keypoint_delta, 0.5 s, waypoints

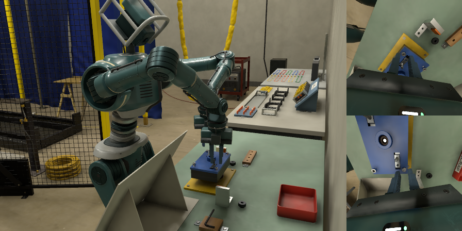R 147 487 1091, 0 100 0, 97 0 -23, 20. L 132 487 1266, 0 100 0, 100 0 -1, 23. Base. Camera 1434, -1 27 96, 100 3 0

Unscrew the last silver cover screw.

R499523499520499496481499505 L500522499476501500522501500 B500500500
